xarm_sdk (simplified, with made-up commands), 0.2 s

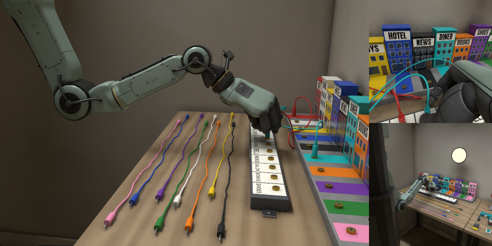R 628 -356 62, 51 13 -85, 28 -96 3, 8, tips 19 37 149, 21 75 150, 7 53 90, -13 48 80. Base. Camera 12 -1022 330, 46 84 -28, 88 -48 -1
arm.set_servo_cartesian([627.8, -356.3, 62.2, 178.0, -31.9, 17.6])
arm.set_gripper_position(61)
arm.move_thumb(19.3, 36.6, 148.8)
arm.move_index(21.1, 74.9, 150.4)
arm.move_middle(7.5, 52.9, 90.0)
arm.move_ring(-13.1, 48.1, 80.1)
base.move(0.0, 0.0, 0.0)

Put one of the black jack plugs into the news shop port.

arm.set_servo_cartesian([623.5, -358.0, 67.5, 177.8, -31.8, 17.7])
arm.set_gripper_position(65)
arm.move_thumb(19.3, 36.8, 148.7)
arm.move_index(20.9, 75.5, 150.5)
arm.move_middle(7.4, 52.7, 89.9)
arm.move_ring(-13.1, 48.1, 80.3)
